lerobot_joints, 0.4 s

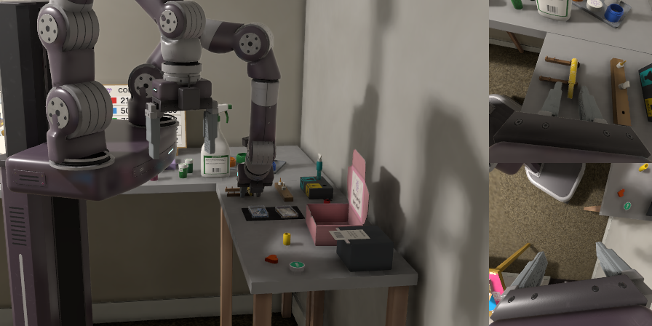R joints 19 -7 10 123 0 54 31, 309 -275 1007, -1 0 -100, 77 64 0, 94. L joints 4 37 47 98 -72 44 3, 281 353 727, -28 65 -71, 92 40 0, 34. Torso joints 625. Base. Camera 692 -1314 1288, -24 93 -27, 97 25 1
{"right_j1.pos": 19.2, "right_j2.pos": -7.0, "right_j3.pos": 10.4, "right_j4.pos": 122.8, "right_j5.pos": 0.0, "right_j6.pos": 54.1, "right_j7.pos": 30.8, "right_grip.pos": 100, "left_j1.pos": 3.9, "left_j2.pos": 37.0, "left_j3.pos": 46.9, "left_j4.pos": 98.0, "left_j5.pos": -72.4, "left_j6.pos": 44.4, "left_j7.pos": 2.6, "left_grip.pos": 36, "t1.pos": 625.0, "forward.pos": 0.0, "left.pos": 0.0, "turn_left.pos": 0.0}

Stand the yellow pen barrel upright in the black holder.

{"right_j1.pos": 19.2, "right_j2.pos": -7.0, "right_j3.pos": 10.4, "right_j4.pos": 122.8, "right_j5.pos": 0.0, "right_j6.pos": 54.2, "right_j7.pos": 30.8, "right_grip.pos": 100, "left_j1.pos": 4.1, "left_j2.pos": 37.1, "left_j3.pos": 46.9, "left_j4.pos": 97.8, "left_j5.pos": -72.5, "left_j6.pos": 44.4, "left_j7.pos": 2.5, "left_grip.pos": 0, "t1.pos": 625.0, "forward.pos": -0.1, "left.pos": -0.1, "turn_left.pos": 0.0}
